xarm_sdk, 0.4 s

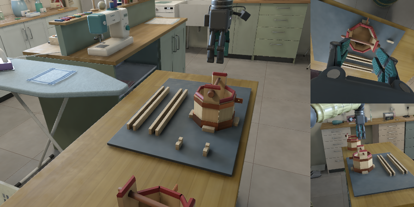R 696 -293 269, 0 0 -100, 15 99 0, 72. Camera 670 530 532, 26 -84 -48, -96 -27 -5
arm.set_servo_cartesian([695.8, -292.9, 269.3, 180.0, -0.1, 171.6])
arm.set_gripper_position(550)

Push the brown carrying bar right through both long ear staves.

arm.set_servo_cartesian([741.1, -299.2, 242.1, 180.1, -7.0, 171.7])
arm.set_gripper_position(246)
